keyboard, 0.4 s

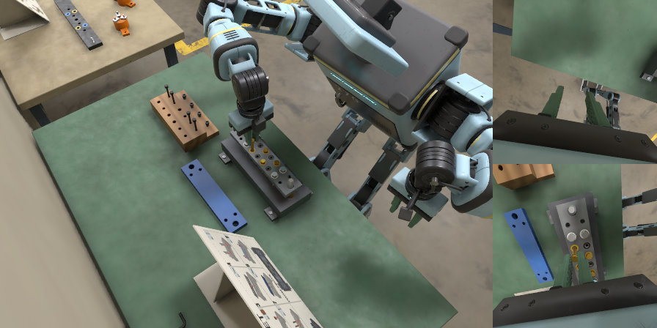R -10 876 686, 1 100 1, 82 -1 57, 12. L 346 855 435, 0 100 -1, -65 1 76, 42. Base. Camera 1028, -2 82 57, 100 3 0

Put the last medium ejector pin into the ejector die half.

R> f35 x12
